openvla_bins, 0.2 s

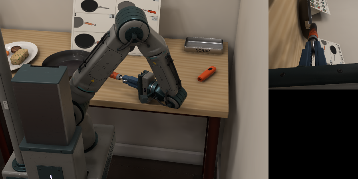R -32 -39 1509, -81 -29 51, -3 -84 -54, 6. Base. Camera 1723, -3 -83 -55

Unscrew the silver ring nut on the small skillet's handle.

128 128 128 128 128 128 0 128 128 128
